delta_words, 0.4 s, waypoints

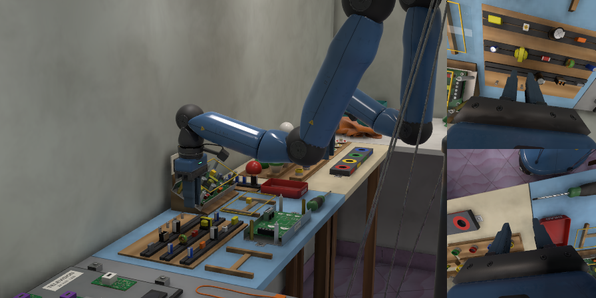R 326 533 2058, 0 100 0, -43 0 -90, 46. L -87 563 1681, 0 100 0, -43 0 -90, 20. Base. Camera 650, 0 24 97, 100 1 0

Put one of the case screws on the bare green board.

R right 0 L left 72 down 19 near 20 tipleft 1 B500500500
